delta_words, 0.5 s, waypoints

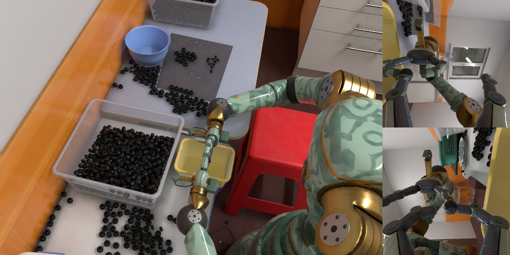R 62 766 490, -22 -1 -98, 0 100 -1, 22, tips 0 -17 84, 0 16 85. L 61 723 489, 22 -8 97, -2 -100 -8, 83, tips 0 50 96, 0 -48 97. Camera 1604, 2 79 61, 100 -3 0

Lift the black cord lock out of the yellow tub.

R left 2 near 10 close 2t500500500i500498500 L right 1 up 3 near 1 tipaway 1t500500500i500494497
